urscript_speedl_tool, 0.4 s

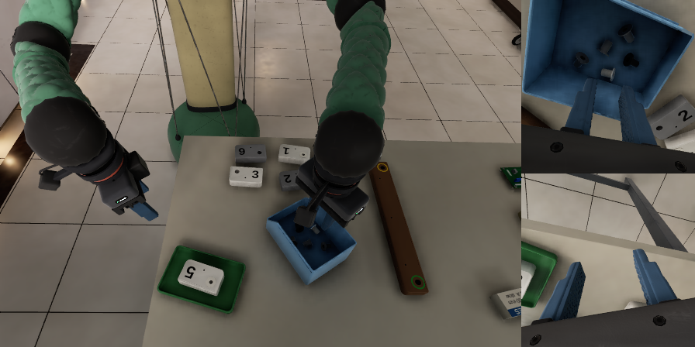R -195 491 294, 19 98 10, -47 0 88, 52. L 131 498 272, 3 100 3, -64 -1 77, 25. Camera 569, 3 80 60, 100 -4 0

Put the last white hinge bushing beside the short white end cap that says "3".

speedl(in_tool([0.000, 0.000, 0.000, 0.00, 0.00, 0.00]), a=5) # right
rq_move(134) # right
speedl(in_tool([-0.002, 0.001, 0.102, -0.01, 0.00, 0.00]), a=5) # left
rq_move(197) # left
